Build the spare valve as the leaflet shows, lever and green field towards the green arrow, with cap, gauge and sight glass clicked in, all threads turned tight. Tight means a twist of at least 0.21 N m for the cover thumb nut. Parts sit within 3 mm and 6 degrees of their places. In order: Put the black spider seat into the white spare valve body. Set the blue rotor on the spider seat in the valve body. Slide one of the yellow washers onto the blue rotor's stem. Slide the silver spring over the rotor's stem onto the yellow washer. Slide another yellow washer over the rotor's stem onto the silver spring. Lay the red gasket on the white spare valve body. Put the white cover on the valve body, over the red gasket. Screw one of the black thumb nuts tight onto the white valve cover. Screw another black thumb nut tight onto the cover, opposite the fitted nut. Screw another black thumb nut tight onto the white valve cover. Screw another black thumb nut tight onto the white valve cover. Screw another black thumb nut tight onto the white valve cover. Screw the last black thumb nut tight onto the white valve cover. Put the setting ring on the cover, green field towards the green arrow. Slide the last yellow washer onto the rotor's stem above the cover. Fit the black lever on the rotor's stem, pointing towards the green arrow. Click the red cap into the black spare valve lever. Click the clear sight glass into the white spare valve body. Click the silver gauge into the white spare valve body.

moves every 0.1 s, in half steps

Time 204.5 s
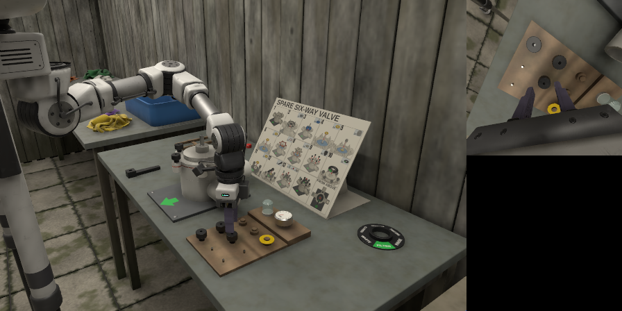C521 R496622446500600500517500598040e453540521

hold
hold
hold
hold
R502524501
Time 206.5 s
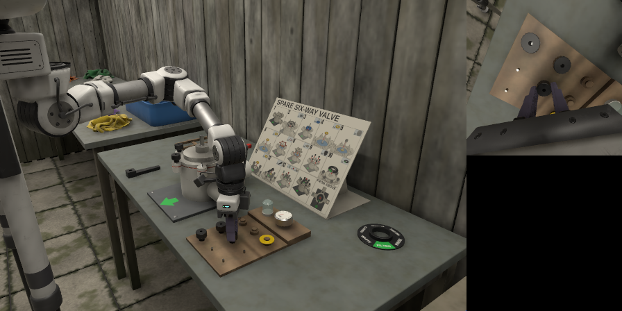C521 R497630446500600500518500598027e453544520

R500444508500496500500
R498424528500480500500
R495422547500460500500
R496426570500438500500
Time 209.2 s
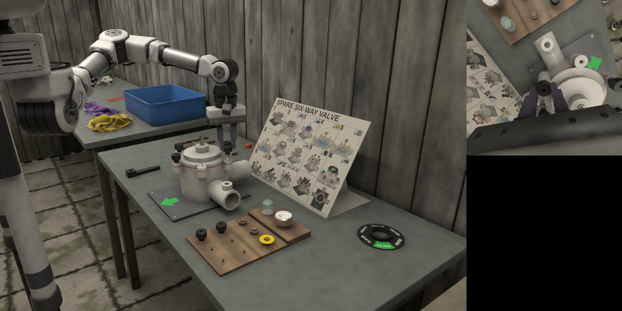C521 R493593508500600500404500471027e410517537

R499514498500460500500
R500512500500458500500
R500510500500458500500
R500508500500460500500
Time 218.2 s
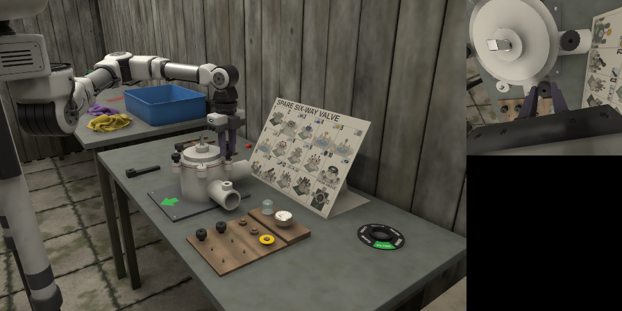C521 R494597508500600500582500558026e410534541

R498498501500618500500
R498498501500618500500
R500498500501618502500
R500498500501620502500
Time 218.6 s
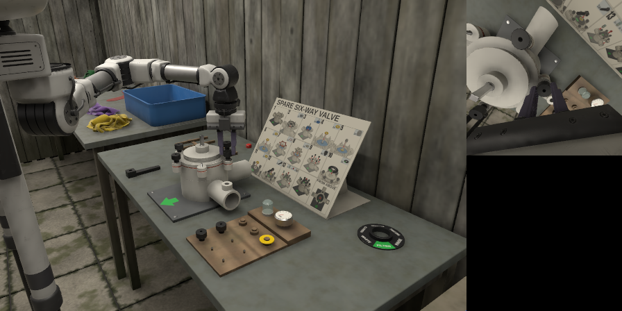C521 R494597508500600500598500479026e410536542

R500498500500620500500
R499498502500620500500
R499498502500618500500
R500498500500618500510
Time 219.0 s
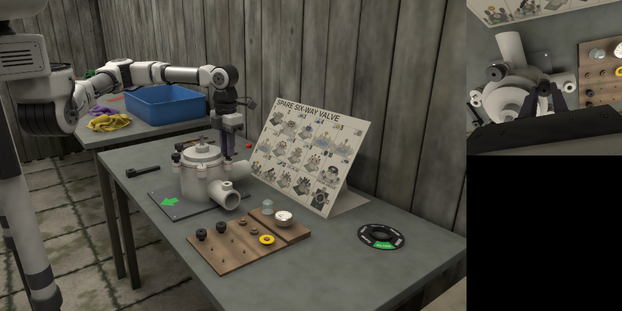C521 R493597508500600500550500413026e410539542

R500498500500620500508
R500498500500604500500
R500498500500526500500
R500498500500442500500
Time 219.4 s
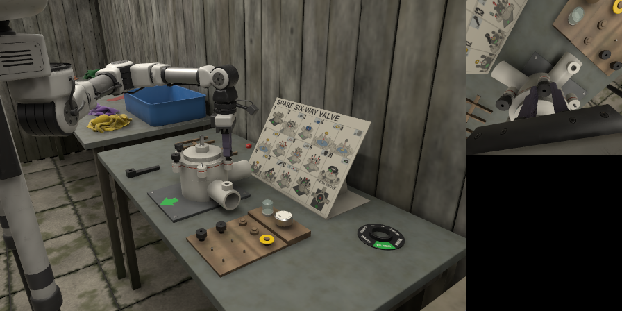C521 R493597508500600500492500400026e410540542

R500498500500392500500e500496500
R500498500500382500500
R500500500500380500500
R500502500500380500500
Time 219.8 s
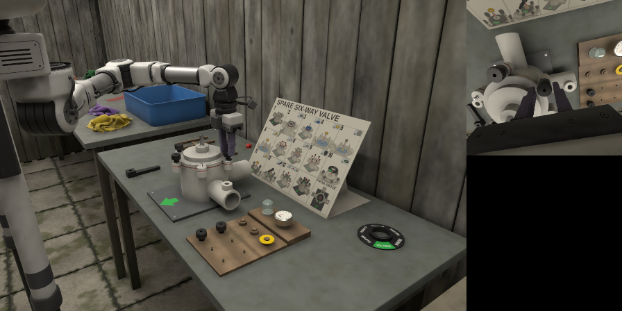C521 R493597508500600500556500417034e410538542

R500500500500380500500
R500500500500382500500
R500500500500382500500
R500500500500382500500
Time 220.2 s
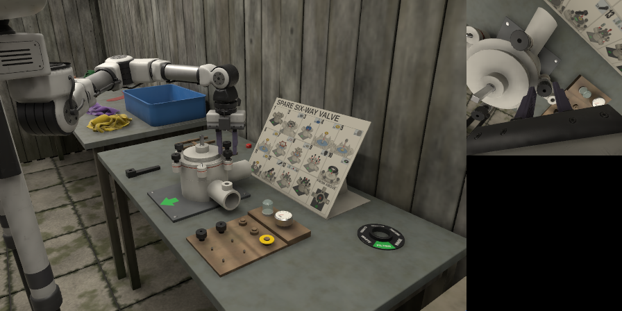C521 R494597508500600501600500497034e410535542

R500500500500380500500
R500500500500380500500e501490498
R500500500500382500500
R500500500500382500500
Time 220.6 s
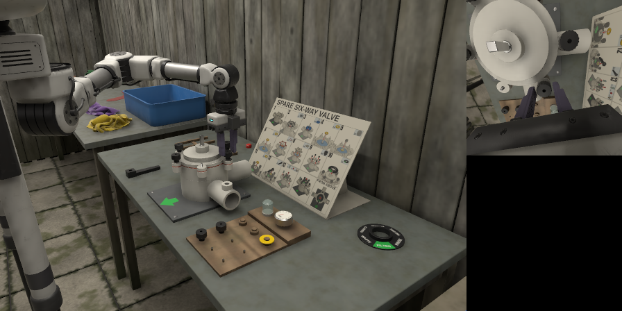C521 R494597508499600500576500565034e410533541

R500500500500382500500
R500500500502380499500
R500500500502380499500e499486498
R499500498500382500500
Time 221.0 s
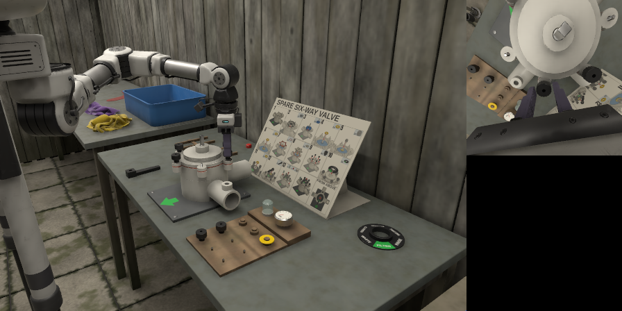C521 R494597508499600501493499600034e410529540

R500500500500382500500
R500500500500380500500
R500500500502380499500
R500500500502382499500
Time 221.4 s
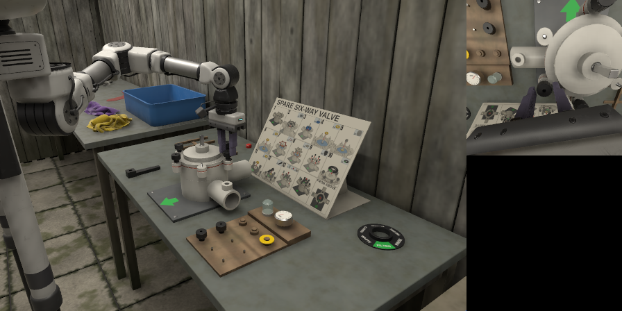C521 R494597508499600500421499561034e410525540

R500500500500382500500
R500498500499382498500e498480494
R500500500500380500500
R498500501500380500482
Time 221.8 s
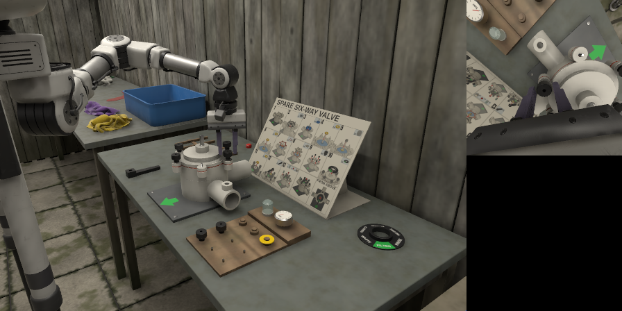C521 R493597508500600500401500483034e410520538

R500500500500382500500
R500500500500390500500
R500500500500428500500e503488495
R500500500500470500500
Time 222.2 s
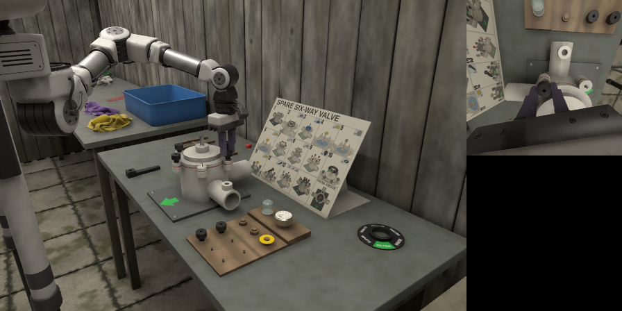C521 R493597508500600500437500422026e411515536

R500500500500494500500
hold
hold
hold
R500500500500546500500
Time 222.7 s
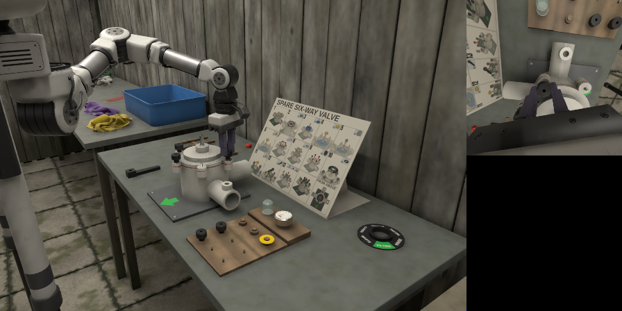C521 R493597508500600500438500422026e411516536

R500500500500594500500
R500498500500618500500
R500498500500618500500
R500498500500618500500
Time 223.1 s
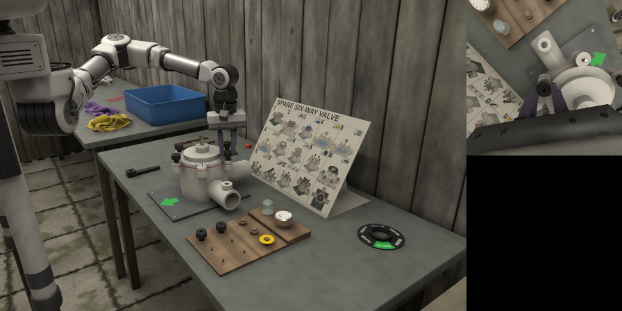C521 R494597508500600500400500491025e410520538

R500498500500620500500
R500498500500620500500
R500498500500618500500
R500498500500618500500
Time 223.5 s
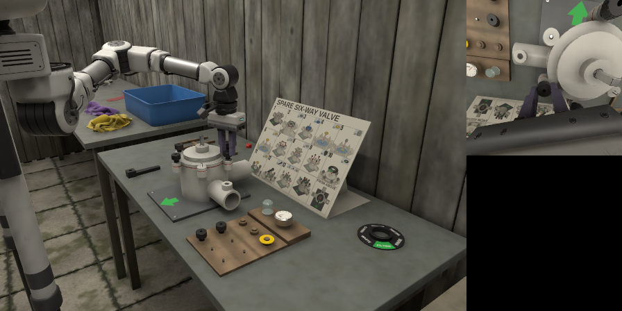C521 R494597508500600500426500568025e410525540

R500498500500620500500
R500498500500620500500
R500498500500620500500
R500498500501618502500
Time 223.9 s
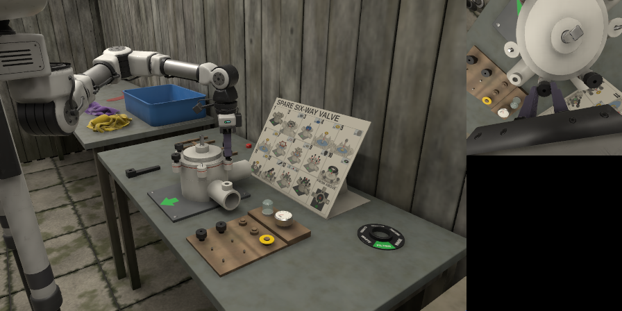C521 R494597508500600500501500600025e410529541

R498498501501618502500
R498498501500618500500e499524504
R500498500500620500500
R500498500500620500500
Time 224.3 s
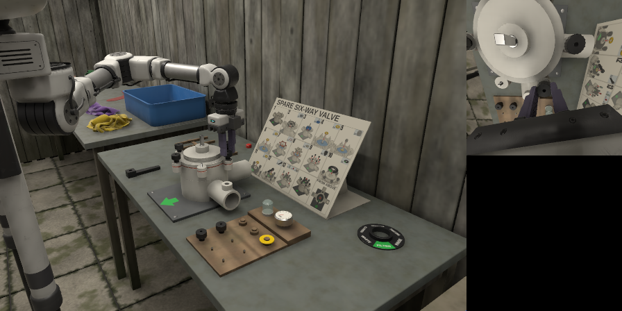C521 R494597508500600501575500566025e410533541

R500498500500620500500
R498498501500618500500
R498498501500618500500
R498498501501620502500
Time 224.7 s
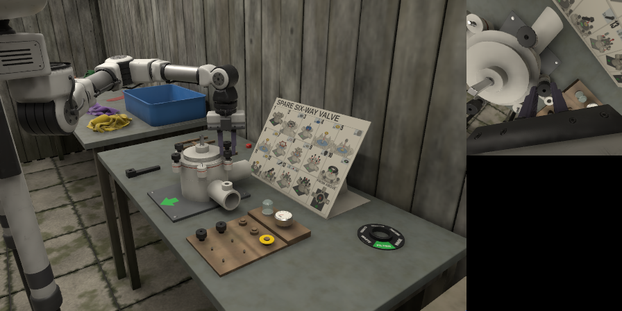C521 R494597508500600501600500500025e410536542

R500498500501620502500
R500498500501620502500
R500498500501618502500
R500498500500618500500
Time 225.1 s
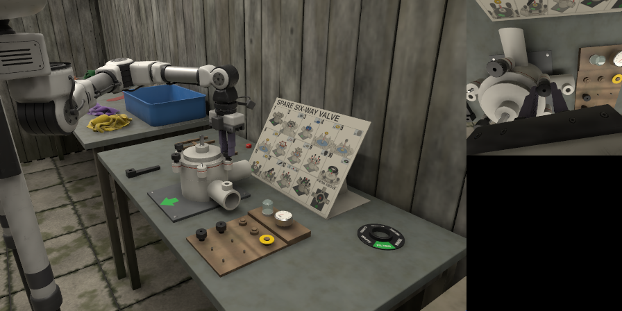C521 R494597508500600500559500419025e410538542

R500498500500620500510
R500498500500620500509
R500498500500604500500
R500498500500526500500e504506499
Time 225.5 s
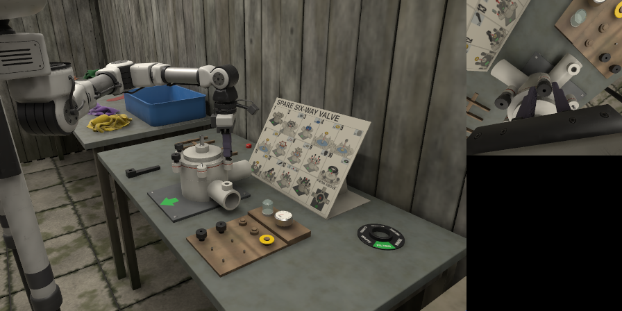C521 R494597508500600500488500401035e410540542

R498498501500440500500
R500500500500392500500
R500500500500382500500
R500500500500382500500
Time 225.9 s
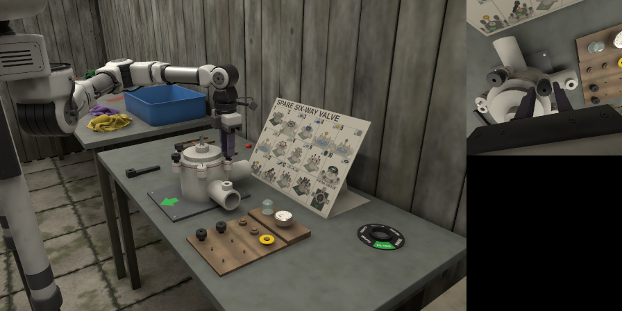C521 R494597508500600500548500412034e410539542

R500500500500380500500e498496501
R500500500500380500500
R500500500500382500500
R500500500500382500500
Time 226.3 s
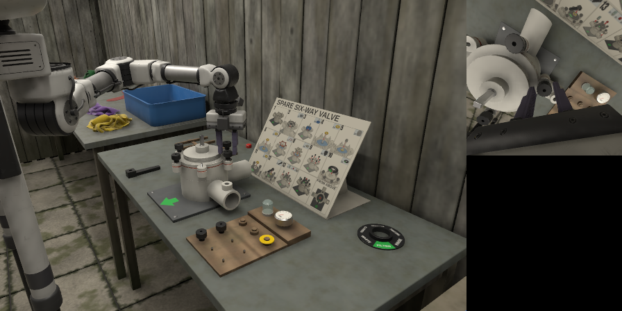C521 R494597508500600501599500486034e410537542

R500500500500380500500
R500500500500380500500
R500500500500382500500
R500500500500382500500
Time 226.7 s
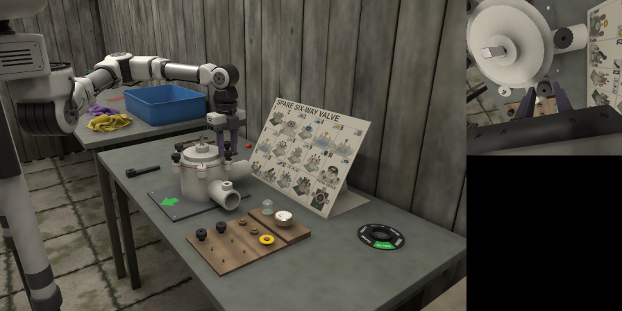C521 R494597508499600500576500564034e410534541

R500500500500382500500
R499500498500380500500e499488498
R500500500502380499500
R500500500502382499500
